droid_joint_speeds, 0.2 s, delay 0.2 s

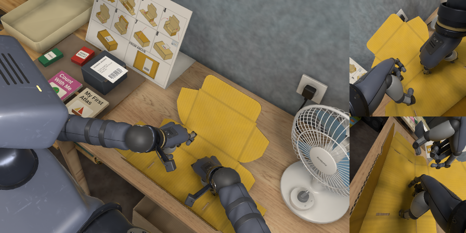R joints 43 43 -77 100 54 -38 -17, 471 -103 16, 16 -6 -98, 33 94 0, 48, tips 12 4 123, 15 91 124, 6 44 75, -10 40 66, -21 39 60. L joints 30 19 -64 111 -2 -82 56, 471 0 88, 14 1 -99, -97 20 -13, 33, tips 15 -14 110, 15 -81 110, 6 -43 75, -10 -40 66, -22 -39 60. Torso joints 735. Base. Camera -30 -393 1116, 46 38 -80, 64 -77 1

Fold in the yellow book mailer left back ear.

[0.00, -0.01, 0.00, -0.01, -0.01, -0.01, 0.01, 0.65, 0.000, 0.006, 0.004, 0.000, -0.005, 0.004, 0.000, 0.000, 0.000, 0.000, 0.000, 0.000, 0.000, 0.000, 0.000, 0.08, 0.29, 0.21, 0.00, 0.52, 0.24, -0.27, 0.56, 0.002, 0.036, 0.049, 0.000, -0.042, 0.065, 0.000, 0.000, 0.000, 0.000, 0.000, 0.000, 0.000, 0.000, 0.000, 0.000, 0.000, 0.000, 0.00]
